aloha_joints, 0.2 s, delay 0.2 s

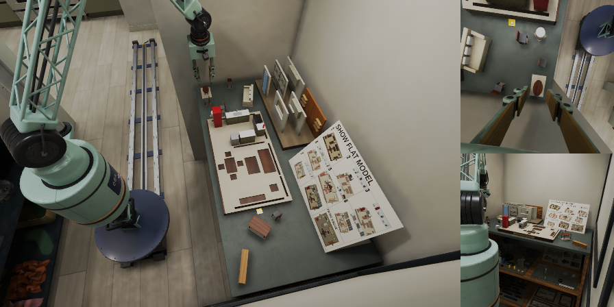R joints -30 39 107 11 31 115, 678 413 124, 0 12 -99, -100 9 1, 52. Torso joints 176. Base. Camera 540 -605 949, 14 52 -84, 96 -28 -1
[-0.522, 0.676, 1.862, 0.196, 0.548, 2.016, 0.30, 0.176, 0.000, 0.000, 0.000]

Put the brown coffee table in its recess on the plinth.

[-0.530, 0.735, 1.878, 0.256, 0.462, 1.962, 0.30, 0.176, 0.000, 0.000, 0.000]
